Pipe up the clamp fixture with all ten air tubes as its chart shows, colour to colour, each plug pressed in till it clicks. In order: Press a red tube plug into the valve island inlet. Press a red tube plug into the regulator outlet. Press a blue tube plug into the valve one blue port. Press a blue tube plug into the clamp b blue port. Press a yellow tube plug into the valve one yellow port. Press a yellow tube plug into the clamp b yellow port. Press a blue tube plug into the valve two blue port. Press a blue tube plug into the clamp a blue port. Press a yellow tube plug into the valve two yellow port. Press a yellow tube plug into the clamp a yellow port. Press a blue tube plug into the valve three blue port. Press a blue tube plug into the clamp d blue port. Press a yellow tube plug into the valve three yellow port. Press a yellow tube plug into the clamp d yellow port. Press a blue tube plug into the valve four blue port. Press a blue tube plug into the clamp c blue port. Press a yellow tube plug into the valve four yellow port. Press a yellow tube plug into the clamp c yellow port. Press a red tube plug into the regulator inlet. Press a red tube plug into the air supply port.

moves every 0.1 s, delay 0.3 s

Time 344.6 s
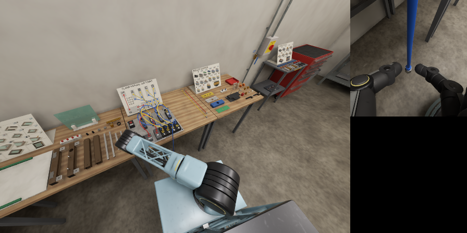C549 R494811389534571562588499453024t500475675i530625657m500522678r470624657e432653337 E483549

hold
Rt500504500m500496500
hold
Rt500504500
Rt500504500m500496500
Rt500504500m500496500
Rt500504500
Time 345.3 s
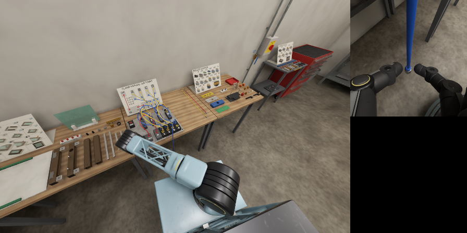C549 R494811389534571562588499453019t500477675i530625657m500520678r470624657e432653337 E483549

Rt500504500m500496500
Rt500499500m500499500
Rt500507497i500498502m500487495r500497503
Rt500516493i500495505m500474487r500495505
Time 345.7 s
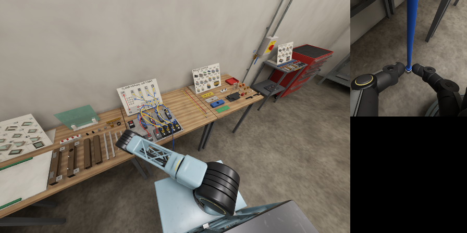C549 R494811389534571562588499453011t500482676i530625657m500516678r470624657e432653337 E483549

Rt500523489i500491508m500466481r500493506
Ri500491507r500492506
Rt500522490i500492506m500467482r500492506
Ri500492506r500492506
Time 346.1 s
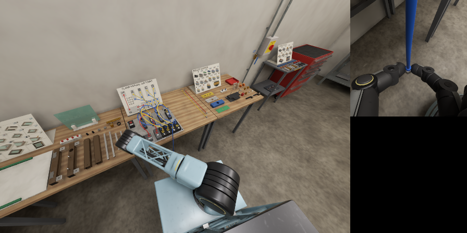C549 R494811389534571562588499453008t500483675i530623659m500513677r470623659e432653337 E483549

Ri500492505r500492505
Ri500492505r500492505
R500499499r500492505
R498494495501498499500i500494503r500492505
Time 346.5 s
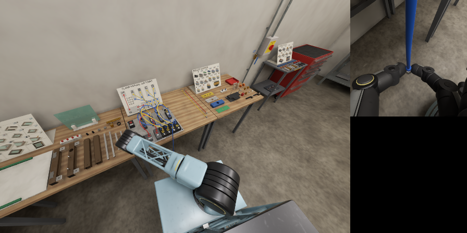C549 R494811389534571562588499453006t500484675i530612668m500513677r470612667e432653337 E483549

R496487489502496499500i500494503r500492504
R492474478504493499500e486486480
R488461468505490498500i500495503r500496502e480478469
R484448459506488498500i500495502r500496502
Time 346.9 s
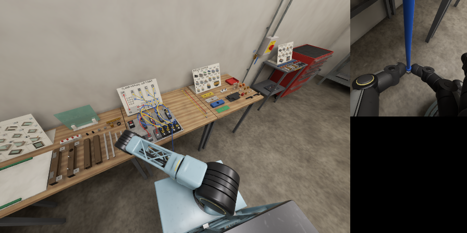C549 R493809388533570563589499454006t500484675i530603673m500513677r470602673e432653336 E483549

R482440456507488498500
R482439465
R484441476502500499500
R486444487501506500500e494436479
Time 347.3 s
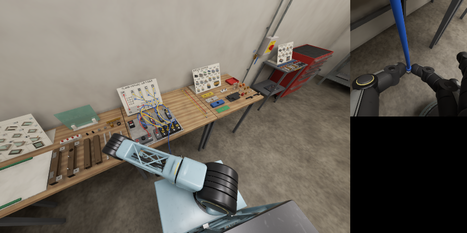C549 R488791374524565572595500468006t500484675i530597676m500513677r470596676e424643324 E483549

R487450494499510500500e500436485
R488454499497513501500e507436494
R489456502496514501500e512435500
R490456504496515502500e518436506
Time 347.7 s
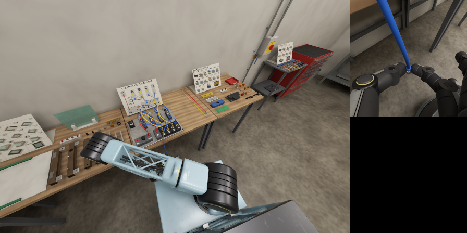C549 R481766364525563573594500467006t500484675i530596676m500513677r470595677e418620311 E483549

R490455504496515502500e523436510
R490455506496516502500
R491454507496517503500
R493453509496518503500
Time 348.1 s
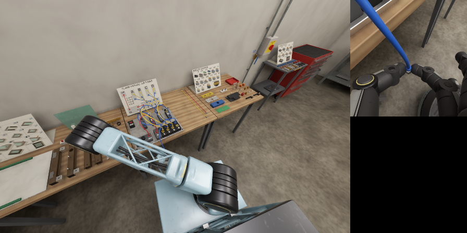C549 R477748365537568563586500449006t500484675i530596676m500513677r470594677e423593310 E483549

R497451513496519503500
R499450516496520504500
R503449519496521504500
R508447524496523505500
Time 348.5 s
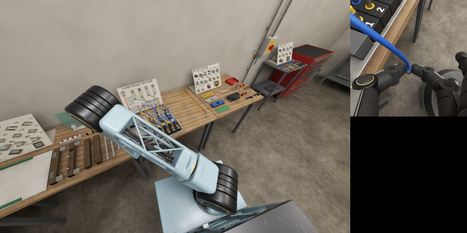C549 R474729368548573549572500430006t500484675i530596676m500513677r470594677e437567317 E483549

R511446528497524505500
R514443531497526505500
R517440533497528506500
R518437537498530507500
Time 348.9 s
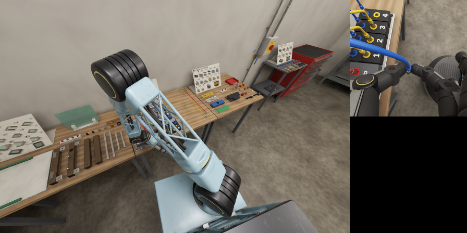C549 R477707375555578530547501412006t500484675i530596676m500513677r470594677e461545329 E483549

R518435542499533508500
R515437546499536508500
R509443551500538508500
R504452556502539508500
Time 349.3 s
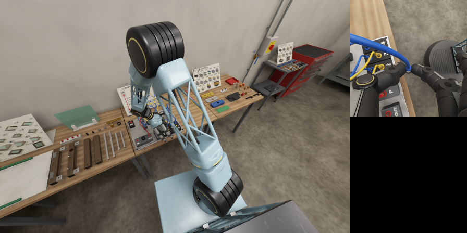C549 R483682388554584505509501400006t500484675i530596676m500513677r470594677e486530335 E483549

R498459559503540508500e513511523
R495467557503540507500
R492474551503540505500
R489484542502540502500
